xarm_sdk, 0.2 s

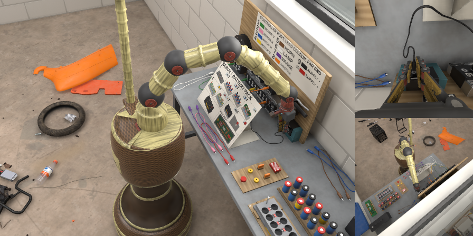R 699 -226 75, 16 1 -99, 0 100 1, 13. Base. Camera -317 -1193 1483, 26 64 -72, 93 -37 1
arm.set_servo_cartesian([698.5, -226.0, 74.5, 179.3, 9.0, -179.9])
arm.set_gripper_position(81)
base.move(0.0, 0.0, 0.0)

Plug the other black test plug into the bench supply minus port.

arm.set_servo_cartesian([708.8, -226.3, 76.1, 179.4, 9.3, -180.0])
arm.set_gripper_position(43)
base.move(-0.1, 0.0, 0.0)
